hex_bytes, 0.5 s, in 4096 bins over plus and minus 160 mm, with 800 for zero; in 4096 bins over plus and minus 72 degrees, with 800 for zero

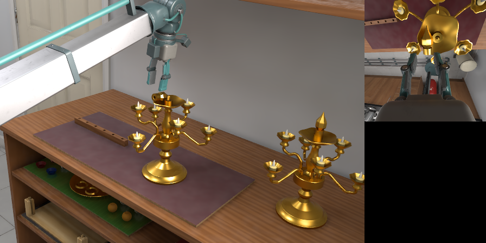R -49 397 1160, -11 99 9, 73 14 -67, 38. Base. Camera 721, 3 41 91, 100 -7 0

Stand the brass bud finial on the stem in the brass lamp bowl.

8018269198018058199AA800800800
